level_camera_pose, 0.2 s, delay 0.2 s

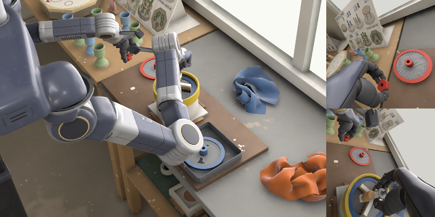R -28 1078 1257, 3 100 -1, 22 0 98, 21, tips 14 28 124, 24 64 125, 7 64 125, -10 43 56, -22 42 51. L -198 1147 1459, 0 100 0, -23 0 -97, 23, tips 15 -27 124, 24 -65 125, 6 -65 125, -10 -43 56, -22 -42 51. Base. Camera 1253, -4 70 72, 100 6 0
R493770564503600499522500598021t500500500i500500500m500500500r500500500l500500500 L451787615500600500477500403023t500500500i500500500m500500500r500500500l500500500 B500500500

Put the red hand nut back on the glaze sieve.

R493765564503600500522500598030t501496500i500504500m500506500r500498504l500499503 L451772614500600500479500402008t502484496i498511497m500507497
